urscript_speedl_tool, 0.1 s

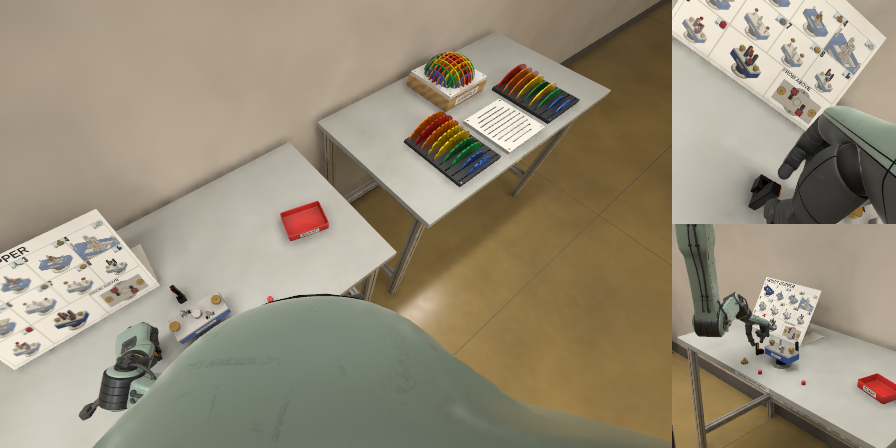R -504 916 166, -3 100 4, -56 -5 83, 14, tips 19 32 148, 20 80 150, 8 52 89, -13 48 79. Base. Camera 988, 0 85 53, 100 0 0

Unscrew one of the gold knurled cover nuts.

speedl(in_tool([-0.034, 0.024, -0.149, 0.10, 0.02, -0.35]), a=5)
rq_move(224)
set_thumb([0.000, 0.000, 0.000])
set_index([0.000, 0.000, 0.000])
set_middle([0.000, 0.000, 0.000])
set_ring([0.000, 0.000, 0.000])
set_base([0.000, 0.000, 0.00])
